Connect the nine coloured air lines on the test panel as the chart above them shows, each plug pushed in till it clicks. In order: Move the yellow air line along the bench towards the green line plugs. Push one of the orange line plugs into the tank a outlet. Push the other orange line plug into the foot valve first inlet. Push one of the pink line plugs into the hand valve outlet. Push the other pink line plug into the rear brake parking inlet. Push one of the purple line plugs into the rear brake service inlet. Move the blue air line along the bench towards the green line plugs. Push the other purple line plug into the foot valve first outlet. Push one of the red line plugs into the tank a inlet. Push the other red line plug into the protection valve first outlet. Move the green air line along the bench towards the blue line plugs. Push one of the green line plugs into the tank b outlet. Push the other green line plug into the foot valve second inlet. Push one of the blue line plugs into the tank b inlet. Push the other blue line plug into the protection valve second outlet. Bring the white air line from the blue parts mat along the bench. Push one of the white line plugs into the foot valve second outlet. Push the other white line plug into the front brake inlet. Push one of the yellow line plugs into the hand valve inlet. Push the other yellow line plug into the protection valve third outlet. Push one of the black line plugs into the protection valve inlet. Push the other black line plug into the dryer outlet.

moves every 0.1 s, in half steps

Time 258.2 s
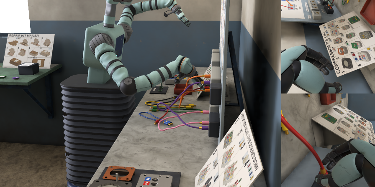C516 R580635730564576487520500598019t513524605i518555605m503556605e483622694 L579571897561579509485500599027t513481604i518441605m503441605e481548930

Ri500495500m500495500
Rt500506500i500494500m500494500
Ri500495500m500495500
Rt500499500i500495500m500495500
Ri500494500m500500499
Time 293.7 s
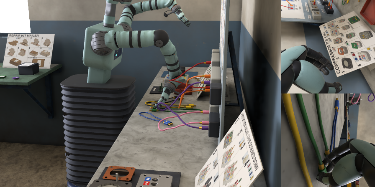C516 R519664738436577500485488402011t512527605i518552606m503549605e523570733 L579571897561579509485500599027t513481604i518441605m503441605e481548930

R497498499t501501500i500498500m500499500
Rt501508498i500494498m500498499
Rt501515495i499490496m500497498
Rt502520492i499487495m501495497
Rt502516494i499490496
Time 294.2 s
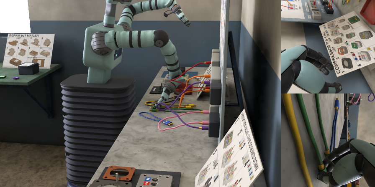C516 R519664738436577500485488402008t512529604i517550606m504549605e523570733 L579571897561579509485500599027t513481604i518441605m503441605e481548930

Rt502512496i500492497m500496498
hold
Rm500496498
Rt501512496
hold
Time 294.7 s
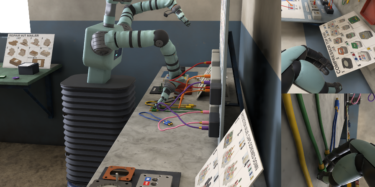C516 R519664738436577500485488402009t512529604i518551606m503549605e523570733 L579571897561579509485500599027t513481604i518441605m503441605e481548930

hold
R499490498
R496482498
R495466496
R494452494
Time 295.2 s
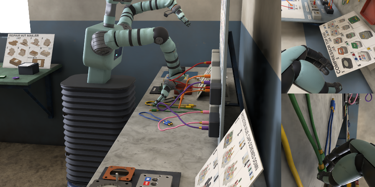C516 R519659738437577500485488402009t512529604i518551606m504549605e522566732 L579571897561579509485500599027t513481604i518441605m503441605e481548930

R494444494t501513495i499491496
R493442492t502515495i499489496m500495498
R492442491t502516494i499488496m500494498
R493442488t502517493
R492444486i499488495
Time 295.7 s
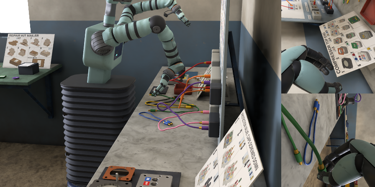C516 R518643735437578500485488402008t512529604i517550606m503549605e518552730 L579571897561579509485500599027t513481604i518441605m503441605e481548930

R492444486
R492444486
R494444485e477460485
R493444484500496500500e476464484
R494444482503488501500
